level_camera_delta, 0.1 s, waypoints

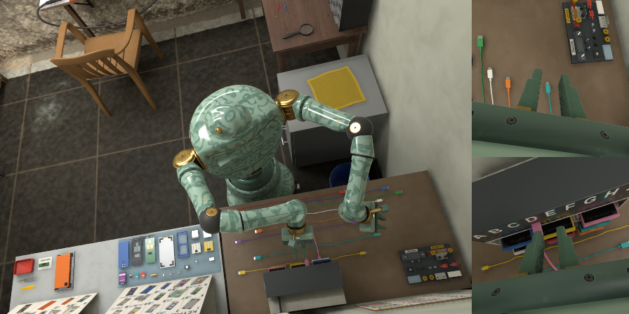R -5 1350 138, 3 76 -64, -100 1 -4, 19. L 321 1405 258, 64 76 -11, -16 0 -99, 25. Base. Camera 1577, -17 91 38, 98 18 0

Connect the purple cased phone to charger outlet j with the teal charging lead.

R453500506501526501500 L499558495500476500500 B500500500
